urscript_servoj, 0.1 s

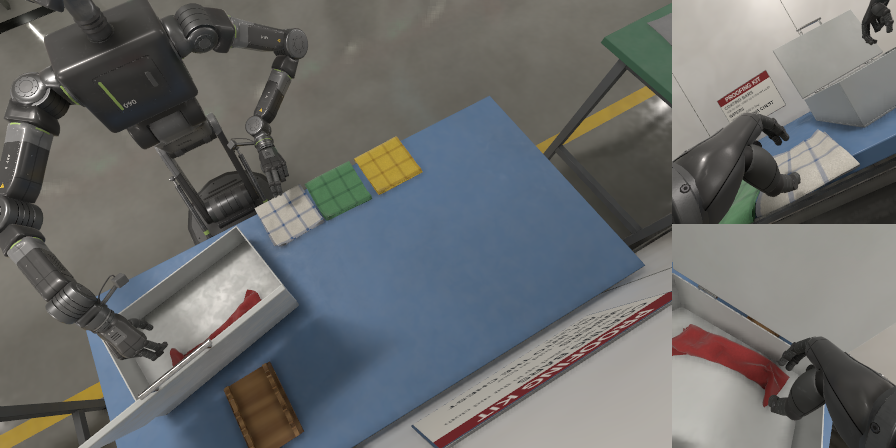R joints 77 36 -73 58 76 -55 12, 667 -252 1033, -2 13 -99, 98 19 0, 48, tips 15 16 124, 23 78 125, 6 78 125, -10 40 66, -21 39 59. L joints -9 56 -46 122 -67 -46 113, 372 210 908, 69 -17 -70, -71 0 -70, 52, tips 15 -14 124, 24 -80 125, 7 -81 125, -9 -40 66, -21 -39 60. Torso joints 390. Base. Camera 1014 163 2019, -36 13 -92, 49 87 -6
servoj([1.3439, 0.6265, -1.2660, 1.0195, 1.3302, -0.9564, 0.2103]) # right
rq_move(129) # right
set_thumb([0.015, 0.016, 0.124]) # right
set_index([0.023, 0.078, 0.125]) # right
set_middle([0.006, 0.078, 0.125]) # right
set_ring([-0.010, 0.040, 0.066]) # right
set_little([-0.021, 0.039, 0.059]) # right
servoj([-0.1584, 0.9693, -0.7994, 2.1273, -1.1746, -0.8103, 1.9807]) # left
rq_move(117) # left
set_thumb([0.015, -0.014, 0.124]) # left
set_index([0.024, -0.080, 0.125]) # left
set_middle([0.007, -0.081, 0.125]) # left
set_ring([-0.009, -0.040, 0.066]) # left
set_little([-0.021, -0.039, 0.060]) # left
set_torso([0.390])
set_base([0.000, 0.000, 0.0000])

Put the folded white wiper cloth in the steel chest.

servoj([1.3423, 0.6284, -1.2520, 0.9881, 1.3548, -0.9635, 0.1672]) # right
rq_move(128) # right
set_ring([-0.010, 0.040, 0.065]) # right
servoj([-0.1712, 0.9305, -0.8098, 2.0592, -1.2539, -0.7964, 2.0401]) # left
rq_move(126) # left
set_thumb([0.015, -0.016, 0.124]) # left
set_index([0.024, -0.079, 0.125]) # left
set_middle([0.007, -0.080, 0.125]) # left
set_ring([-0.009, -0.040, 0.065]) # left
